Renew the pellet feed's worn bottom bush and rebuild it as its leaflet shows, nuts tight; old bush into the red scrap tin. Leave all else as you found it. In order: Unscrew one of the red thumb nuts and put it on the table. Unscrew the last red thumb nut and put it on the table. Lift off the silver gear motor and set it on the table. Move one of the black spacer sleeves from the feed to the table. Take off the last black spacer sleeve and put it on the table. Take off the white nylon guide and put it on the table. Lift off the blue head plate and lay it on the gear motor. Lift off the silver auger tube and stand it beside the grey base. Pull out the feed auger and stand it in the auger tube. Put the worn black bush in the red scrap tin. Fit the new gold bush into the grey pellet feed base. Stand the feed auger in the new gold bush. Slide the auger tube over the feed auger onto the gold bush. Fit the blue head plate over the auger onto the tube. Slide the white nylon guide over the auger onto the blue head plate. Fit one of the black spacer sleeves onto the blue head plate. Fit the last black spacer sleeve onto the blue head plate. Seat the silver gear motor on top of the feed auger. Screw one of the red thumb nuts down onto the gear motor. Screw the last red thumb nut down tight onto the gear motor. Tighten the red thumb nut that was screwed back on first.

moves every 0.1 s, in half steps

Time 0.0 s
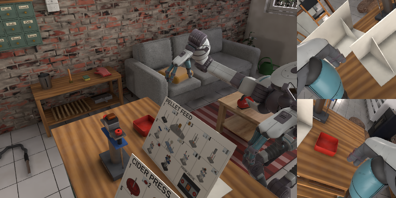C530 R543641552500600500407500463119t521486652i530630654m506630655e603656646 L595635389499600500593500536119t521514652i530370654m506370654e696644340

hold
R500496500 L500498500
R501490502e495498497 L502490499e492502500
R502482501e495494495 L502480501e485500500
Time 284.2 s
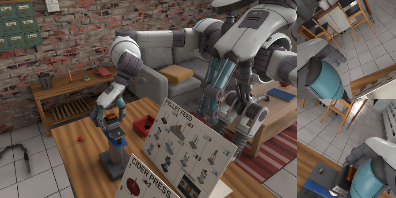C530 R455635437500600499415500447064t522516653i534601655m509601655e465585567 L537554343499600500577500564119t521514652i530370654m506370654e640577367

R500472500
R500456500
R500444500
R500438500
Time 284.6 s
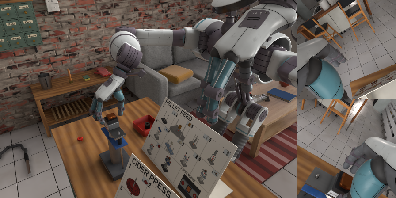C530 R455626437500600499415500447064t522516653i534601655m509601655e465581567 L537554343499600500577501564119t521514652i530370654m506370654e640577367

R486452510
R464476527
R444508545
R431532557
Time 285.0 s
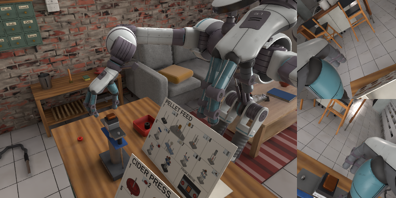C530 R448623444500600499415500447064t522516653i534601655m509601655e465579572 L537554343499600500577501564119t521514652i530370654m506370654e640577367

R425550560
R425558558
R429564557
R430566555
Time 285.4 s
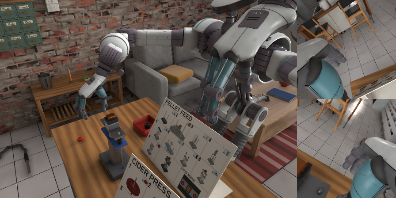C530 R432635456501600499415500447064t522516653i534601655m509601655e464586585 L537554343499600500577501564119t521514652i530370654m506370654e640577367

R430568555
R432570554
R432574554502500499500
R434574554e506526536
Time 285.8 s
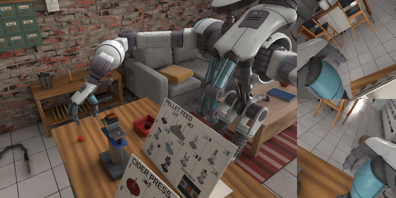C530 R418650467501600500415501447064t522516653i534601655m509601655e465594594 L537553344499600500577501564119t521514652i530370654m506370654e640577367

R435576551
R439578548
R444580545
R447576542
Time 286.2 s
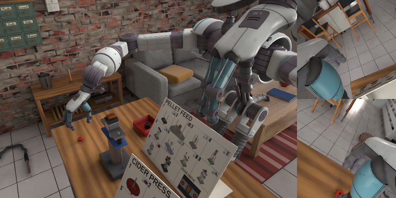C530 R405666477501600500415501447064t522516653i534600655m509601655e466600599 L537554343499600500577501564119t521514652i530370654m506370654e640577367

R456570535
R470562525
R482548516
R492534508
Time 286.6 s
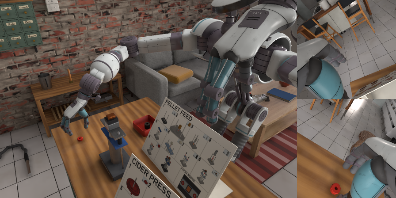C530 R399678482501600500415501447064t522516653i534600655m509601655e467606601 L536554343499600500577501564119t521514652i530370654m506370654e640577367

R497516503
R500506500
hold
R500500500501500502500
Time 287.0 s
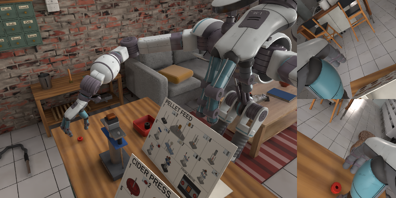C530 R399679482500600500415500447064t522516653i534600655m509601655e467607601 L537554343499600500577501564119t521514652i530370654m506370654e640577367

hold
R500500500
hold
R500504500t500505500i500496500m500496500
R499510498t500508500i500493500m500493500
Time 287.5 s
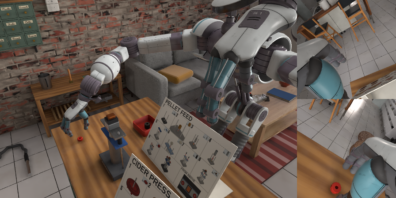C530 R399680482500600500415500447060t522518653i534598655m509598655e467607601 L537554343499600500577501564119t521514652i530370654m506370654e640577367

R499524498t500506500i500490500m500490500
R501540498t500504500i500494500m500495500
R500548500t500503500i500495500m500495500
R500546500
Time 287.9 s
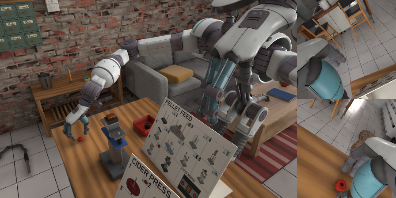C530 R399688482500600500415500447046t522524653i534590655m509590655e467610600 L537554343499600500577501564119t521514652i530370654m506370654e640577367

R500536500t500503500
R500526500i499498500m500498500
R498514501t500509499i499495499m500495499
R500508500t499502500i500500499m500501500
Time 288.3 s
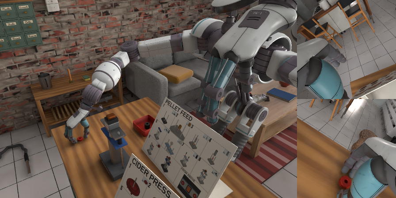C530 R399693482500600500415500447036t522529653i533586654m509586654e468613599 L537554343499600500577501564119t521514652i530370654m506370654e640577367

Ri500502500m500502500
hold
Rt500498500
Rt500503500i500497500m500496500
Rt500505500i500495500m500495500
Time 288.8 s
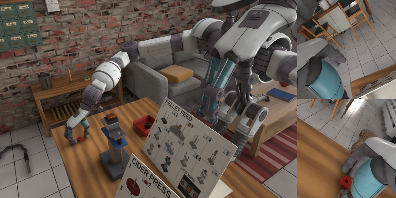C530 R399693482500600500415500447040t521528653i533588655m509588654e468613599 L537554343499600500577501564119t521514652i530370654m506370654e640577367

Ri500495500m500495500
Rt500504500i500495500m500495500
Rt500504500i500495500m500495500
Ri500495500m500495500
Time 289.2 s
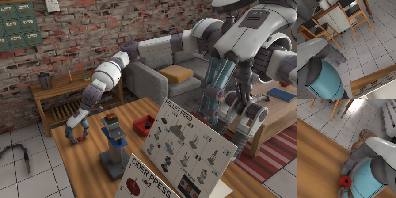C530 R399693482500600500415500447027t521534653i533582655m509581654e468613599 L537554343499600500577501564119t521514652i530370654m506370654e640577367

Rt500504500i500495500m500495500
Rt500504500i500495500m500495500
Rt500499500i500495500m500498500
Rt500504499i500498499m500499499
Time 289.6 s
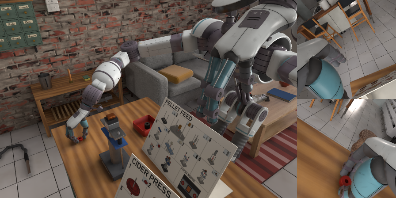C530 R399693482500600500415500447021t521535654i534577655m509577655e468613599 L537554343499600500577501564119t521514652i530370654m506370654e640577367

Rt501511497i499496498m500496498
Rt502517495i499495497m499494497
R500496500t501512497i499495499m499495498
R500488500t501511497i499494499m500494498
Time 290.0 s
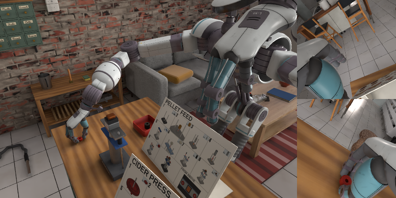C530 R399693482500600500415500447018t522538653i534577654m509577654e468613599 L537554343499600500577501564119t521514652i530370654m506370654e640577367

R500472500m500494498e497480503
R501456498t500511497i499493498
R510436491500498500500
R524426481499492498500t500512497
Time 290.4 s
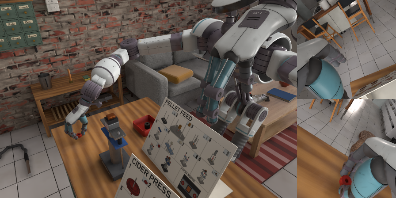C530 R400684481500600500415500447018t522538653i534577655m509577654e467609600 L536554343499600500577501564119t521514652i530370654m506370654e640577367

R533414470500488500500t501513497
R543410461500486500500t501514496i499492497m500493497
R550410455500484500500t501515496
R553414452501482498500t501516495m500492497
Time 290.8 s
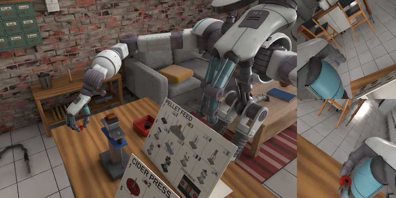C530 R408666474499600500421499439018t522538653i534576654m509577654e466601599 L537554343499600500577500564119t521514652i530370654m506370654e640577367

R555416451501482498500
R554418449500482500500
R558420448500480500500t501516496i498492498
R560422446499480498500e495460466
